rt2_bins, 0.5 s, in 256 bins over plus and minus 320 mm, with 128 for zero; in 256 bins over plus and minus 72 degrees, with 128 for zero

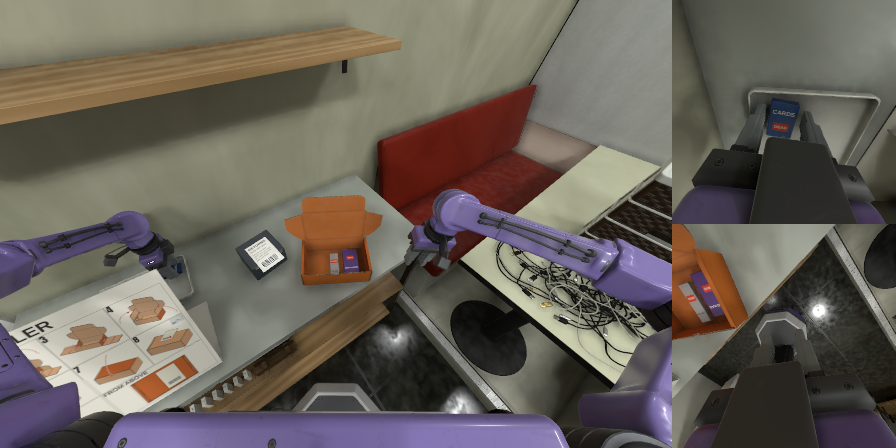R 463 -221 139, 2 14 -99, 1 -99 -14, 32. L 496 543 27, 0 0 -100, -89 -45 0, 50. Base. Camera 127 1 683, 65 0 -76, 0 -100 0

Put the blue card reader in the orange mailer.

0 128 128 128 128 128 128 168 128 128 126 128 128 128 118 128 128 128
